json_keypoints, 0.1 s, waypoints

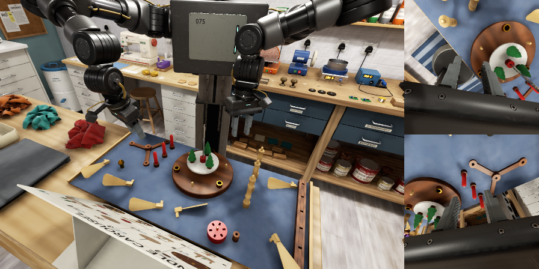R 457 -232 181, -24 17 -96, -58 -82 0, 44. L 414 116 191, 11 2 -99, 41 -91 2, 35. Camera 990 40 587, -80 -8 -59, -12 99 3
{"right": {"points": [485.7, -252.3, 295.6, 475.5, -205.6, 181.0, 438.8, -257.5, 180.8]}, "left": {"points": [401.6, 113.0, 310.7, 425.7, 90.2, 192.1, 403.0, 140.8, 190.7]}}

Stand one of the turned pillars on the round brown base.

{"right": {"points": [486.5, -252.2, 295.8, 475.7, -205.3, 181.4, 439.0, -257.3, 181.3]}, "left": {"points": [439.1, 191.9, 294.5, 455.3, 168.9, 174.6, 422.7, 213.9, 174.5]}}
